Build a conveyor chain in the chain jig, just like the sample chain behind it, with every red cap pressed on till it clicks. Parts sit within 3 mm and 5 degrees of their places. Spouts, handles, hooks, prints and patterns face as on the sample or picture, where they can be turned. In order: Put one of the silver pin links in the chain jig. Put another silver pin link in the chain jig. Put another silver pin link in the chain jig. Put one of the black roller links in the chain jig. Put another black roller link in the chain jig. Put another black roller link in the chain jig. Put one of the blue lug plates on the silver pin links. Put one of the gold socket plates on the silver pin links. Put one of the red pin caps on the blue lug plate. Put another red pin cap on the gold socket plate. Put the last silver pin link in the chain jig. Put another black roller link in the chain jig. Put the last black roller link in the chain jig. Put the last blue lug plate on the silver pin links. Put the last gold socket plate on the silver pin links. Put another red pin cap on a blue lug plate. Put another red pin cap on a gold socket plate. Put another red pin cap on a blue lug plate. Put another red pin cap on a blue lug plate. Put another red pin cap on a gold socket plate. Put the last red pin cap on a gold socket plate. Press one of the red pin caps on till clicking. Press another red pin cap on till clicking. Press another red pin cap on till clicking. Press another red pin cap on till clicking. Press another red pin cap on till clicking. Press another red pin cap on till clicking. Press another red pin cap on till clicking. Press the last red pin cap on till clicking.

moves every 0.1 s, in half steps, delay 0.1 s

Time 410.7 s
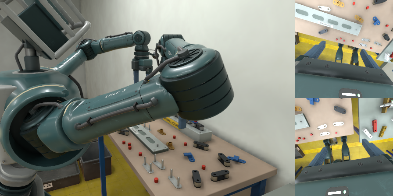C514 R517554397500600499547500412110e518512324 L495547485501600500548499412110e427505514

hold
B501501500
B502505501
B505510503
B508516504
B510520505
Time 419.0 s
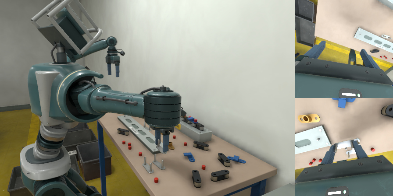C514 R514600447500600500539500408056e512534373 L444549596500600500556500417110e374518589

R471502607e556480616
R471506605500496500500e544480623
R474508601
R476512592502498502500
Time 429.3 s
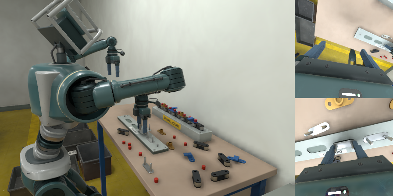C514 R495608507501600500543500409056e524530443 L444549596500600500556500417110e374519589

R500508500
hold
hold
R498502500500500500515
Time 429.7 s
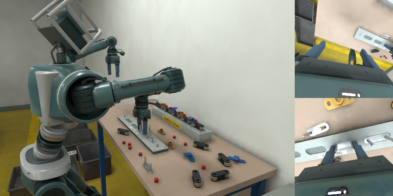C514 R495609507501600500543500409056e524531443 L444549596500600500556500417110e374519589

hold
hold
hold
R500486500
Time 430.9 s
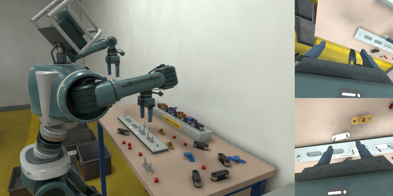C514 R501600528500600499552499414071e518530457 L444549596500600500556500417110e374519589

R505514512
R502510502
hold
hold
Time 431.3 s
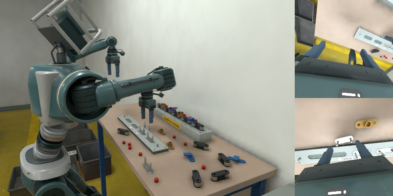C514 R501603529500600499552499415071e517532459 L444549596500600500556500417110e374519589

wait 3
R500500500500498500500
hold
hold
R500514500
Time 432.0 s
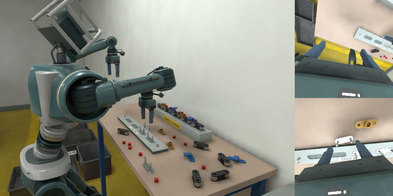C514 R501603529500600499553499415071e517532459 L444549596500600500556500417110e374519589

R500530500502498500500
R500538500
R500536500
R500530500
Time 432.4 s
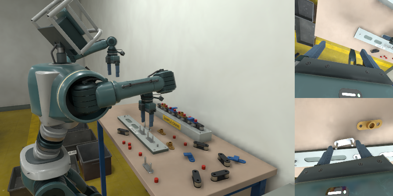C514 R501609529500600500554499416071e517536459 L444549596500600500556500417110e374519589

R500520500
R500508500
hold
hold
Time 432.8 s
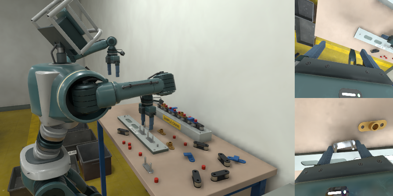C514 R501612529500600500554499416071e517537459 L444549596500600500556500417110e374519589

R500500500
R500500500500500500460
R500500500500500500460
R500500500500500500460
R500500500500500500460
R500500500500500500490
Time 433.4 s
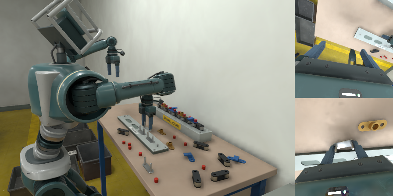C514 R501612529500600500554499416057e517537459 L444549596500600500556500417110e374519589

R500500500500500500490
R500498500500500500490
R498480500
R494462501500502500500
R470454503500508500500e493468509
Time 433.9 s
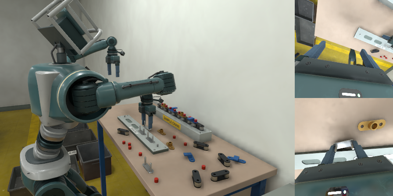C514 R501608529500600500553500415056e517535459 L444549596500600500556500417110e374519589

R446458503500512500500e487464515
R432476504500512500500
R432494504500512500500
R448508504500510500500
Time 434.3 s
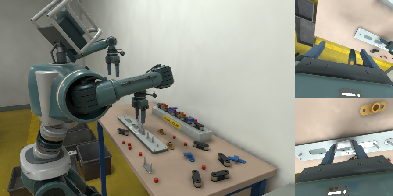C514 R490603530501600500547499412056e515530461 L444549596500600500556500417110e374518589

R466512503500508502500
R484514501
R496510500
R500506500
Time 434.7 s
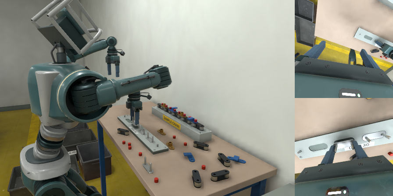C514 R484605530500600500542500409056e513531465 L444549596500600500556500417110e374518589

hold
hold
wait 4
R502506500500498498500
R504514500
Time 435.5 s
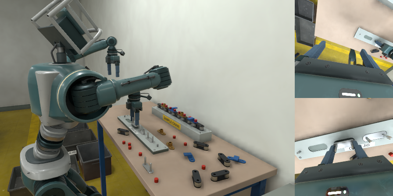C514 R484606530501600500543500410056e513531465 L444549596500600500556500417110e374518589

R502514500
R500512500
R500508500
R500508500
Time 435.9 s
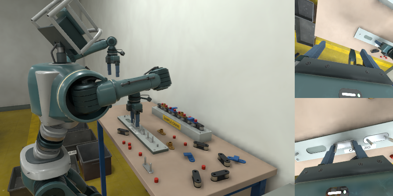C514 R484609530501600500543499410056e513533465 L444549596500600500556500417110e374518589

hold
hold
R500502500500500500513
hold
hold
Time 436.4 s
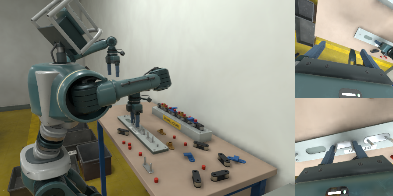C514 R484609530501600500543499410056e513533465 L444549596500600500556500417110e374518589

hold
R498494500
R498474500
R504452496500504500500
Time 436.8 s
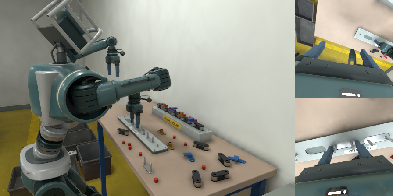C514 R484609530501600500543499410069e513532465 L444549596500600500556500417110e374518589

R520438476500522500500
R536436453500544500500
R550458430500560500500
R559482417500566500500
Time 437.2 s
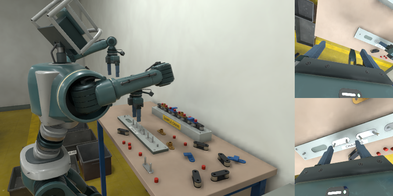C514 R489596523501600500523500403069e518525454 L444549596500600500556500417110e374518589

R563498412500568500500e532480405
R565500412498568500500e526482403
R563500410498568502500e520490404
R565500410500568502500e514492401
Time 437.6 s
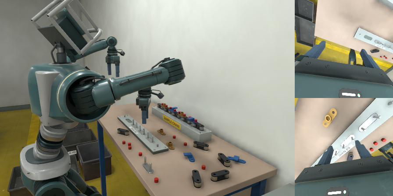C514 R502595505501600500474500403069e524521434 L444549596500600500556500417110e374518589

R565502412500568500500e508498401
R563500412498568500500
R563500412498568500500
R565500412500568500500
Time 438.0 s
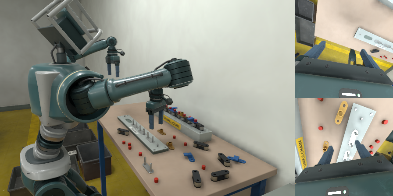C514 R515595486500600500431500428069e525522412 L444549596500600500556500417110e374519589

R565502410500568500500
R565500410498568500500e479506413
R563500412498568500500
R563498412500568500500
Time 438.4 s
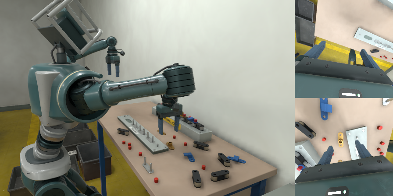C514 R527596470499600500407499464069e522524397 L444549596500600500556500417110e374519589

R563500412498566500500
R565500412498566498500
R565500412498568498500
R563500410500568500500
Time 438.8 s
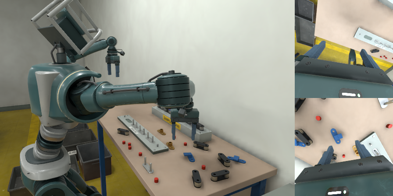C514 R542596449500600500402500519069e515529379 L444549596500600500556500417110e374519589

R563500410500568500500e472512458
R565500412500568500500
R563500412498568500500
R561506413498566500500
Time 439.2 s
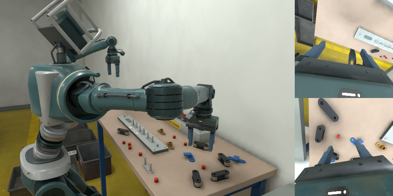C514 R555596430499600501423499564069e509532371 L444549596500600500556500417110e374518589

R554522425500562498500
R543538440500554500500
R525542466500540500500
R511538485498528500500
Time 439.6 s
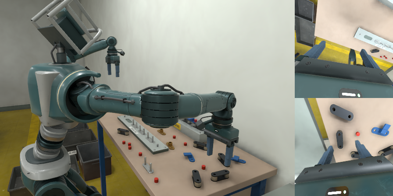C514 R565601416498600501457499590069e508535369 L444549596500600500556500417110e374519589

R502526498498514500500
R498516502
hold
hold
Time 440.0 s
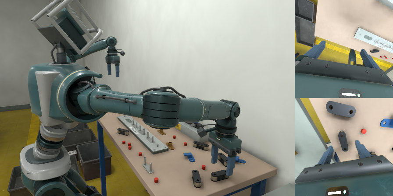C514 R565606415498600500466499594069e509536370 L444549596500600500556500417110e374519589

hold
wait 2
R500512498502502498468
R498524498502502496500
R498530498
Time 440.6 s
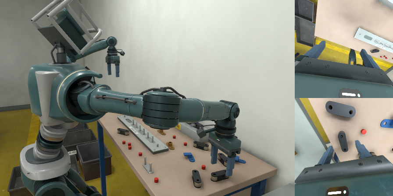C514 R565608415499600501466499594065e508536369 L444549596500600500556500417110e374518589

R498530498
R500524498
R500516500
hold
